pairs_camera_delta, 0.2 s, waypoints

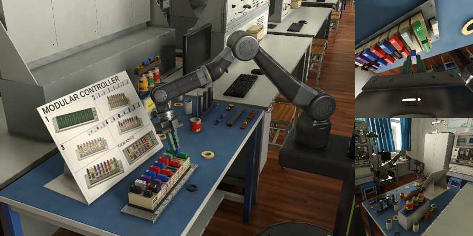R -10 118 1576, 27 95 14, 71 -30 63, 13. Base. Camera 886, -1 -91 -41

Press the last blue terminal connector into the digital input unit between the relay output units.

position x=-15 y=+29 z=-45 rotation rx=-0.7 ry=-13.8 rz=-5.9 grip=-13 | base forward=+0 left=+0 turn_left=+0.0
